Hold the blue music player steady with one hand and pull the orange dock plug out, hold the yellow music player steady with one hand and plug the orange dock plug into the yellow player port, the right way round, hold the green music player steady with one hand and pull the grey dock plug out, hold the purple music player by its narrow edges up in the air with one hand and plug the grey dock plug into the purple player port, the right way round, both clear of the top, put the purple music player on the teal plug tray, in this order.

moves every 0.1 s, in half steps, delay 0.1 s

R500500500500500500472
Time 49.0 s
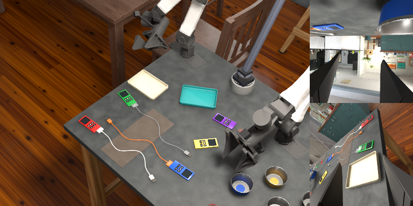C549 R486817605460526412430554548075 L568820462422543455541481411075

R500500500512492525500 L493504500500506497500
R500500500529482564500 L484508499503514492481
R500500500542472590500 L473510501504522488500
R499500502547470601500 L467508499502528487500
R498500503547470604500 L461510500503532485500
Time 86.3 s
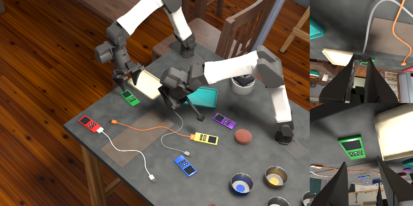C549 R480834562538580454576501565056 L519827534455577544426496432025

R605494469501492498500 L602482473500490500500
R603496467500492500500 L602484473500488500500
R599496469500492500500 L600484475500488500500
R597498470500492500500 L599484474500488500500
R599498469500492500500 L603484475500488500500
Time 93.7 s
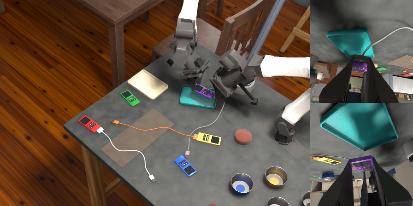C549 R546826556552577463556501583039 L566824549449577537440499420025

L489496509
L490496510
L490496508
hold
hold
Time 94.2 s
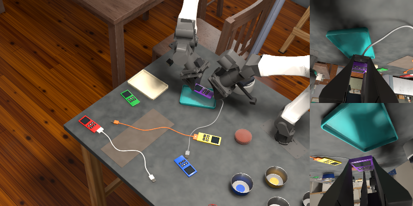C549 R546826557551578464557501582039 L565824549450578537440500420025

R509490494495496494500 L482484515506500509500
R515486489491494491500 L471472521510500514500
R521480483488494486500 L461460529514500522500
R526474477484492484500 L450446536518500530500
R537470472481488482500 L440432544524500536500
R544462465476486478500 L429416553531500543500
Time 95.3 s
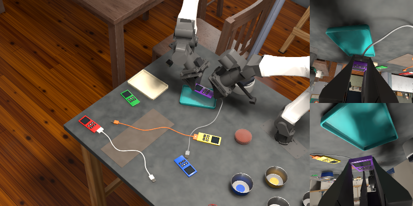C549 R547825556554575463554502584039 L563823550445575538441498419025

R589418435454470458500 L368304598557506586500
R577430442460474462500 L382332588550506574500
R564442450466480469500 L398362575542506561500
R551454458474484474500 L416392564535504551500
R537468468479490481500 L437422551527504538500
R525478478486494488500 L457450533517504524500
R510490490495498494500 L480476518508504513500
R497500500502502501500 L503498502500504500500
R488508511508506506500 L522518486492502490500
R486510512507506507500 L526522484491502489500
L525522481
hold
R488510514508504506500
R488510514
L525522481
R489510512 L523520482
R494504508505504503500 L513512492495502494500
R499500502502502501500 L503502500497502500522
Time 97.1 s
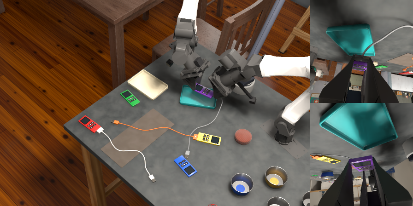C549 R546825557553576463556501583039 L564823550447576538441500419025

R497500500500502500500 L498500499499502502500
hold
hold
L503498500
L504484498
L508464496
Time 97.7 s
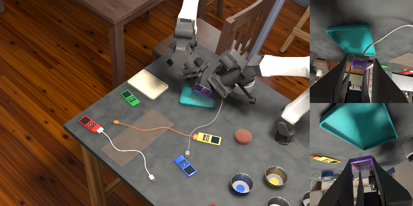C549 R546825557553576463556501583039 L564823550447575538441499419047

L510442492
L514432490
L511452491
L506478495
hold
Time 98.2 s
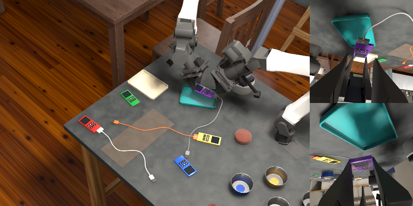C549 R546825557553576463556501583039 L567812548446575539441499419047

hold
R493508503500492500500 L511498488
R487516508502482501500 L524500476500502500500
R482522512500472500500 L533502460
R479522512498466499500 L532506451498500499500
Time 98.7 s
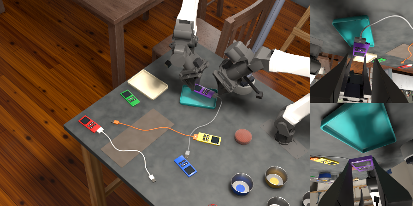C549 R545827558555577467551501586039 L569812546447575539441499420047

R479526512498462499500 L528506456
R482526512498464499500 L522504469
R486522510498470499500 L511504484498502499500
R491518506500478500500 L506504492
R496510502
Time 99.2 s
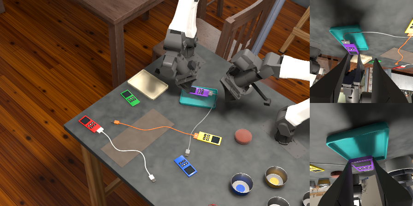C549 R540834561561577484524501597039 L574812538446575538441498420047

hold
hold
R502498501501498498500
hold
hold
R499512502
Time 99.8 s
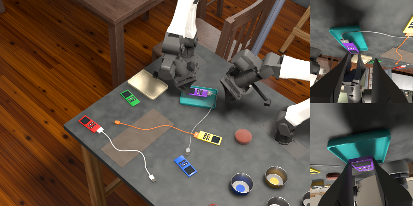C549 R539836561562578487518502598039 L574812538446576538441498420047

R500526500500500500500
R500532503
R500530503
R503524502
R499518502
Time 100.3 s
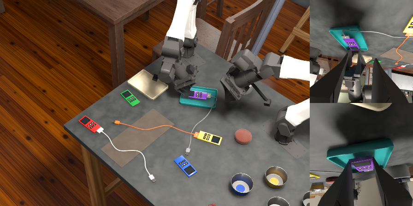C549 R539841561562578487518502598039 L574812538446576538441498420047

R499514502
R502514501501500498512
R500510503
hold
hold
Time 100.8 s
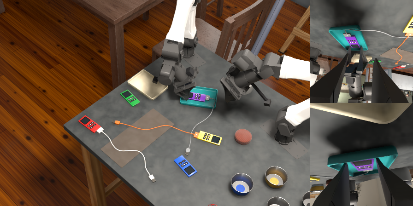C549 R539843561562577486519502598051 L574812538446576538441498420047

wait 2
R499476504
R498444503500500500500
R490416500498500503500
R480404501498500503524
R475404504
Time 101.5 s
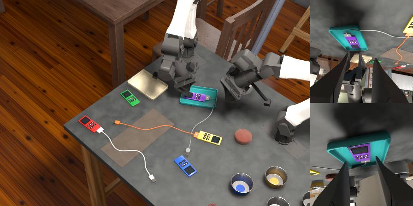C549 R539834562562578487519501598051 L574812538446576538441498420047

R473414508
R483444507
hold
hold
hold
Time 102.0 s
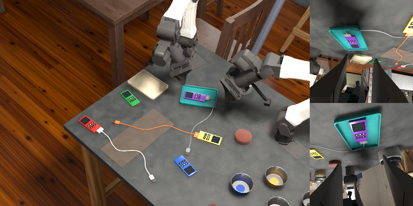C549 R534818563562578487519501598075 L574812538446576538441498420047

hold
hold
hold
hold
hold
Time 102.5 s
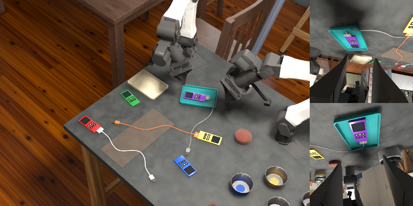C549 R534818563562578487519501598075 L574812538446576538441498420047

hold
hold
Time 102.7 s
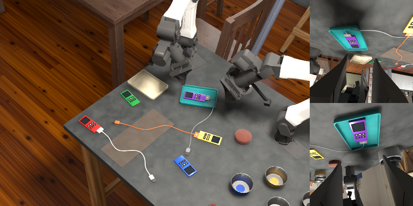C549 R534818563562578487519501598075 L574812538446576538441498420047

hold
hold
hold
hold
hold
hold
hold
hold
hold
hold
hold
hold
hold
hold
hold
hold
hold
hold
hold
hold
hold
hold
hold
hold
hold
hold
hold
hold
hold
hold
hold
hold
hold
hold
hold
hold
hold
hold
L504502498
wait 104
done
